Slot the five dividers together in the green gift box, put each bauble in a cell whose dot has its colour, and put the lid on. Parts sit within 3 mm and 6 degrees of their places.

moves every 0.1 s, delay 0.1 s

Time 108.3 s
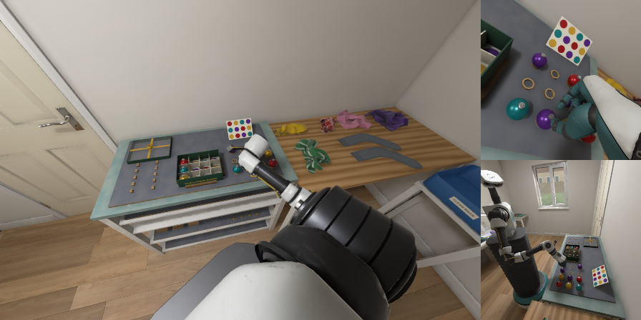C549 R513651387500600500498500600008t515531624i515563625m506543574r490541566l479539559e564616300 E458549

R533509507500511499500
R519516504
R507513501500501500500
hold
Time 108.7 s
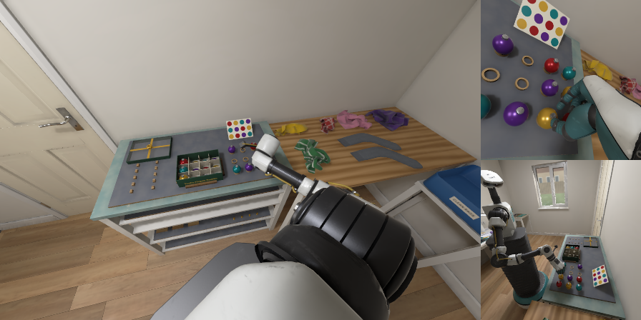C549 R527654390500600500514500599008t515531624i515564625m506543574r490541566l479539559e574608301 E458549

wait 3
R499499500
hold
R498499500
R498499500
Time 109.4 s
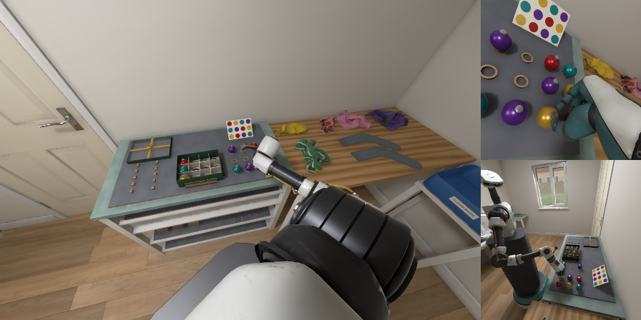C549 R528656390500600500514500599008t515531624i515563625m506543574r490541566l479539559e574609301 E458549

hold
hold
R499504500t500504500i500495500
R499508500
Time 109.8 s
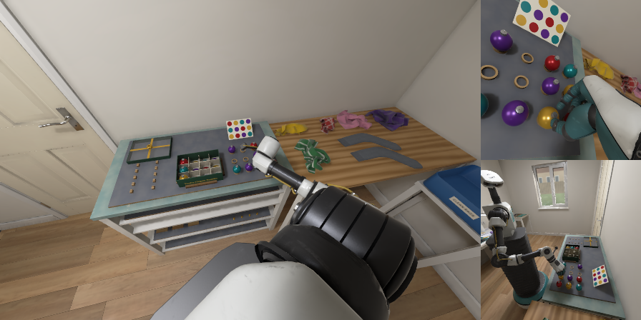C549 R527656390500600500514500599008t515531624i515563625m506543574r490541566l479539559e573609301 E458549

R499508499t500504500i500495500
Rt500504500i501494500
Rt500504500i500496500
Rt501503499i501495498
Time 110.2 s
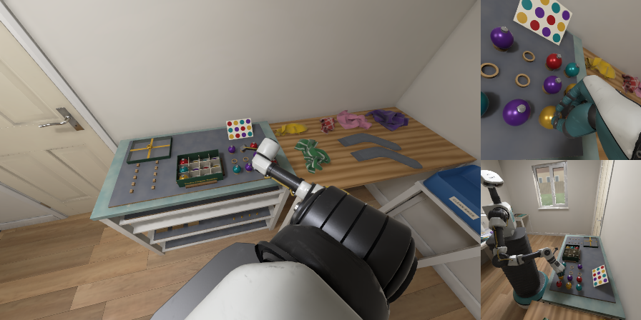C549 R527659390500600500514500599002t515535625i516559626m506543574r490541566l479539559e572611300 E458549

Rt501508497i502491496m500500497r500500498l500500498
Rt501512495i502487494r500500497l501500497
Ri502487495m500500497
R499497499m500500497r500500497l501501497
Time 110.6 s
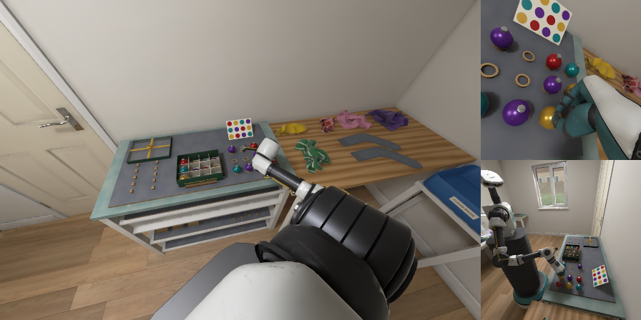C549 R527659390500600500514500599000t515536624i516558625m506544572r490540564l479539557e572611300 E458549

R499487499t501510497m500500497r500500497
R498474499m500500497l500500498
R490460501t502511497m500500497r500500497l500500498
R480455501500499500500
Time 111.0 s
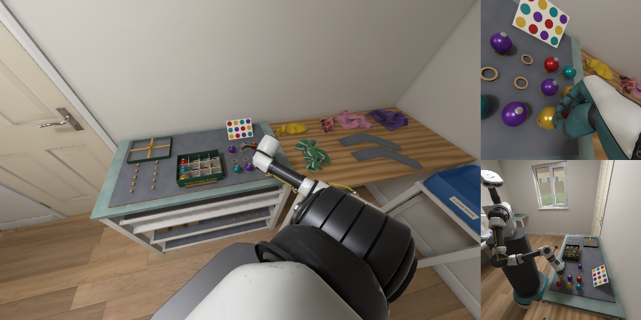C549 R527653390500600500514500599000t514535624i516557625m506544568r490540561l479540554e574608301 E458549

R473464502500492500500i502489496m500500497r500501497l500501498
R469480501500485500500
R462493502500480500500m500500497r500501498l500501498
R453497503500479500500
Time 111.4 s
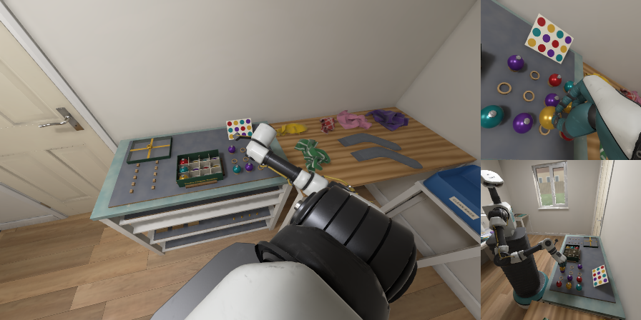C549 R518642391500600500502500600000t515536624i516557625m506544565r490541558l478541552e571607306 E458549

R446498504500479500500
R445498504500479500500m500501498r500501499l500501500
R445497503501479500500
R446498503501479500500
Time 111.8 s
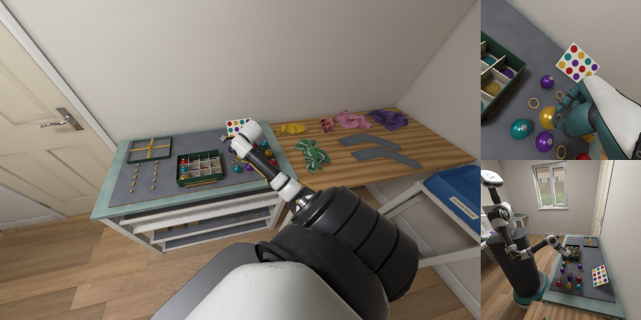C549 R498641393500600500475500597000t515536624i516557625m506545563r490542556l478542551e552617307 E458549

R446498503501479500500
R446498503500479500500
R446497503500479501500
R446497503500479501500
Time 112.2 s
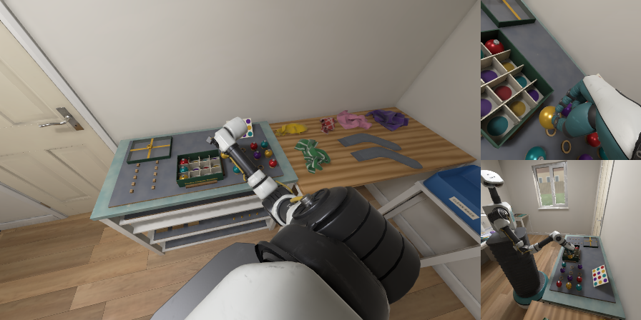C549 R478641394501600500449500586000t515536624i516557625m506545562r490542556l478542551e532619309 E458549

R447497503500480500500
R447497503501479500500
R447497503501479500500
R448498502501479501500
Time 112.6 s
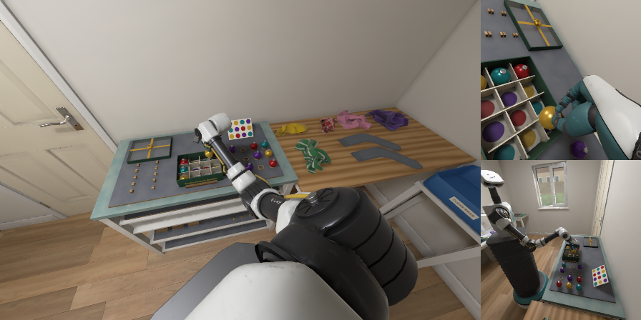C549 R457641396500600500427500569000t515536624i516557625m506545562r490542556l478542551e514615312 E458549

R453499502500481501500
R461502501500483501500
R473510501500489500500
R484517499
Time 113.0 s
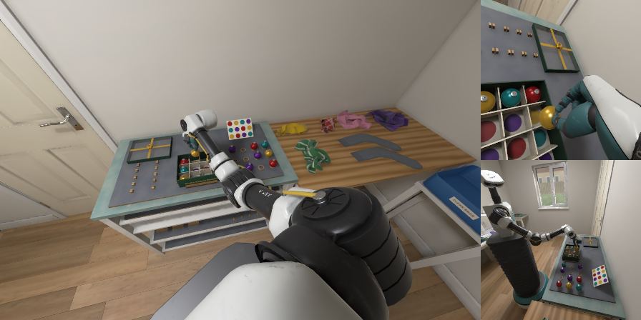C549 R441642397500600500413500549000t515536624i516557625m506545562r490542556l478542551e500606317 E458549

R493514498501499500500
hold
Rt503512496r499501499
hold
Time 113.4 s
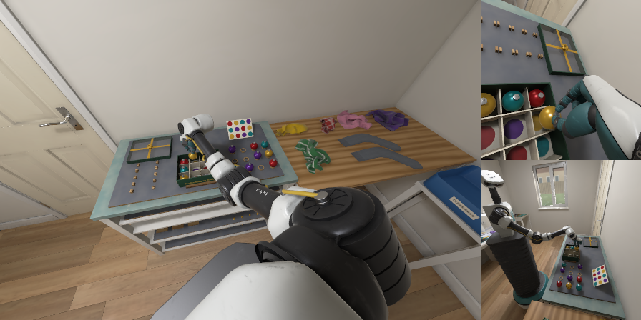C549 R438647397500600500412500547000t515536624i516557625m506545562r490542556l478542551e497603318 E458549

R500498499
R500502499
R500508499
R500516499
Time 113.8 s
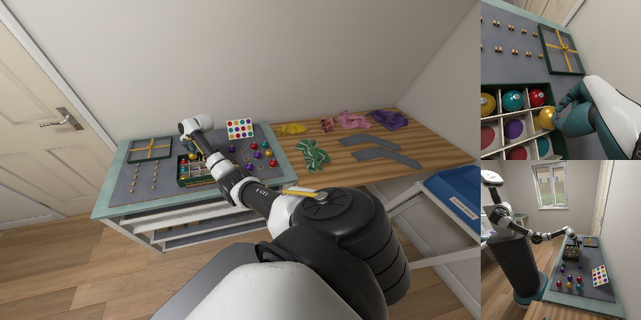C549 R438647398500600500412500547000t516536624i516557625m506545562r489543556l478542551e497603318 E458549

R500521499
R500521499
R500516498
R500509498
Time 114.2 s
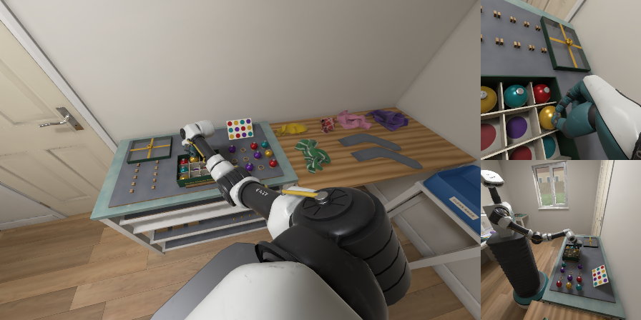C549 R438656398500600500412500547000t516536624i516557625m506545562r489543556l478542551e496603318 E458549

hold
hold
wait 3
R501498498
hold
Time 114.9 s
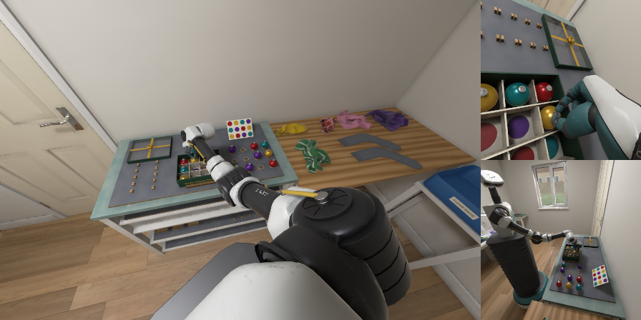C549 R438657398500600500412500547000t516536624i516557625m506545562r489543556l478542551e496603317 E458549

hold
hold
R500499498t501509497i501492497
Rt500503499i500497499
R500500498t500499500i500501500
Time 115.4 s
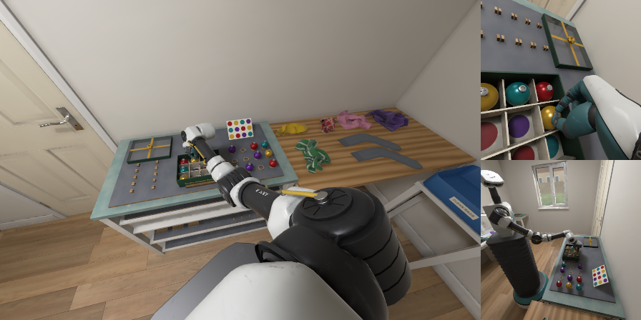C549 R438658398500600500412500547000t515536624i516557625m506545562r489543556l478542551e497604317 E458549

R500497499t500497500i500503500
R501488499t500496500i500503500
R504478500
R518476507500503500500i499502500m500499503r500498502l500499502
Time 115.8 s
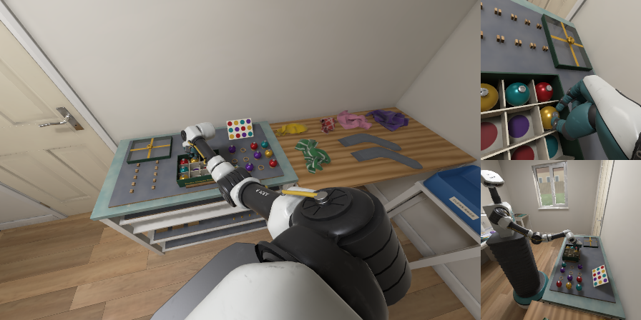C549 R438656398500600501412500547006t515532624i516560625m506545562r489543556l478542551e497604317 E458549

R534482514500505500500i499502500m500499504r500499504l500499503
R548490520500507500500m500499508r501497504l501498505
R552497521499508500500i500501500m500501505r500499506l501499503
R553499523500508500500t500499500m500500503r500499503
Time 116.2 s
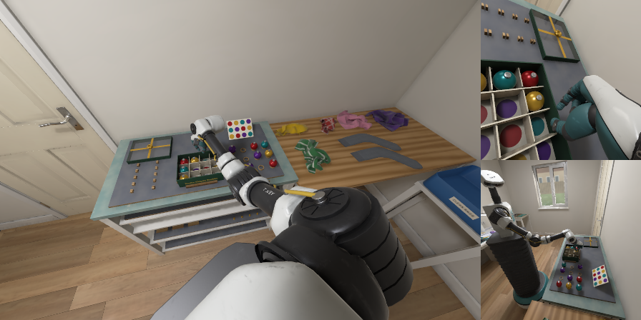C549 R451650403500600501415499553007t515531624i515563625m507543568r490540560l478540555e504606319 E458549

R552499522500508500500m500500502r500500502l501499503
R552499522500508500500m500500502r500500502
R552499522500508500500m500500502
R551500522500508500500m500500502r500500502l500500502
